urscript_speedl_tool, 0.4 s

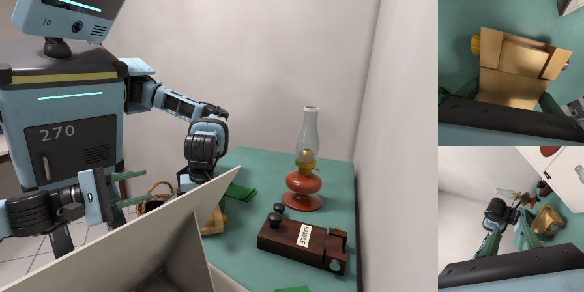R -175 265 497, 88 -2 47, 24 87 -42, 44. L -56 415 604, -3 99 11, -99 -1 -16, 101. Base. Camera 1283, 0 33 94, 100 1 0

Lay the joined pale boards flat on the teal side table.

speedl(in_tool([0.000, 0.000, 0.000, 0.00, 0.00, 0.00]), a=5) # right
rq_move(152) # right
speedl(in_tool([0.001, 0.000, 0.011, 0.00, 0.00, 0.00]), a=5) # left
rq_move(44) # left
set_base([0.000, 0.000, 0.000])
